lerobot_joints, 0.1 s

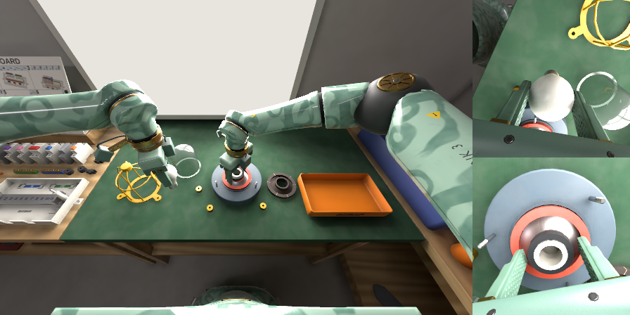R joints 105 5 -118 83 -102 75 3, 494 -2 62, 2 0 -100, 77 -64 2, 68. L joints 104 49 -97 121 -121 104 149, 422 197 161, 0 1 -100, 94 34 0, 53. Torso joints 294. Base. Head 0 49. Camera 162 0 526, 66 0 -75, 0 -100 0
{"right_j1.pos": 105.1, "right_j2.pos": 5.2, "right_j3.pos": -117.8, "right_j4.pos": 83.0, "right_j5.pos": -102.3, "right_j6.pos": 75.3, "right_j7.pos": 3.0, "right_grip.pos": 62, "left_j1.pos": 104.5, "left_j2.pos": 49.2, "left_j3.pos": -97.0, "left_j4.pos": 120.9, "left_j5.pos": -121.2, "left_j6.pos": 103.8, "left_j7.pos": 148.7, "left_grip.pos": 48, "t1.pos": 293.8, "forward.pos": 0.0, "left.pos": 0.0, "turn_left.pos": 0.0, "pan.pos": -0.1, "tilt.pos": 48.8}

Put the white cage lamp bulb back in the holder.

{"right_j1.pos": 106.3, "right_j2.pos": 5.5, "right_j3.pos": -117.3, "right_j4.pos": 83.8, "right_j5.pos": -101.8, "right_j6.pos": 76.2, "right_j7.pos": 2.8, "right_grip.pos": 62, "left_j1.pos": 104.5, "left_j2.pos": 49.2, "left_j3.pos": -97.0, "left_j4.pos": 120.9, "left_j5.pos": -121.2, "left_j6.pos": 103.8, "left_j7.pos": 148.7, "left_grip.pos": 43, "t1.pos": 293.8, "forward.pos": 0.0, "left.pos": 0.1, "turn_left.pos": 0.0, "pan.pos": -0.1, "tilt.pos": 48.8}
